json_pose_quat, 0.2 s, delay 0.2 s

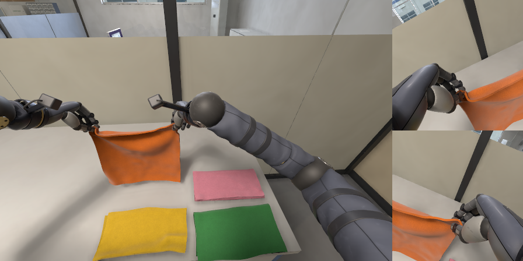R 558 70 1122, 20 36 -91, 97 7 24, 0, tips 17 45 122, 22 59 126, 3 53 124, -12 50 121, -28 52 110. L 534 330 1133, 25 -24 -94, -97 -8 -24, 0, tips 17 -46 122, 25 -58 126, 4 -54 124, -12 -50 122, -28 -52 110. Base. Head 0 38. Camera 137 0 1437, 79 0 -62, 0 -100 0
{"right": {"position": [0.558, 0.070, 1.122], "rotation": [0.047, -0.649, -0.731, -0.205], "gripper": 0.000, "thumb": [0.017, 0.045, 0.122], "index": [0.022, 0.059, 0.126], "middle": [0.003, 0.053, 0.124], "ring": [-0.012, 0.050, 0.121], "little": [-0.028, 0.052, 0.110]}, "left": {"position": [0.534, 0.330, 1.133], "rotation": [0.001, 0.715, -0.677, 0.177], "gripper": 0.000, "thumb": [0.017, -0.046, 0.122], "index": [0.025, -0.058, 0.126], "middle": [0.004, -0.054, 0.124], "ring": [-0.012, -0.050, 0.122], "little": [-0.028, -0.052, 0.110]}, "base": [0.000, 0.000, 0.000], "head": [0.001, 0.662]}

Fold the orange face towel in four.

{"right": {"position": [0.546, 0.067, 1.123], "rotation": [0.061, -0.659, -0.729, -0.175], "thumb": [0.019, 0.070, 0.109], "index": [0.020, 0.039, 0.118], "middle": [0.004, 0.046, 0.121], "little": [-0.027, 0.053, 0.110]}, "left": {"position": [0.522, 0.331, 1.127], "rotation": [0.014, 0.722, -0.676, 0.146], "thumb": [0.019, -0.068, 0.109], "index": [0.020, -0.038, 0.118], "middle": [0.004, -0.047, 0.121], "ring": [-0.013, -0.051, 0.121]}, "head": [0.001, 0.665]}
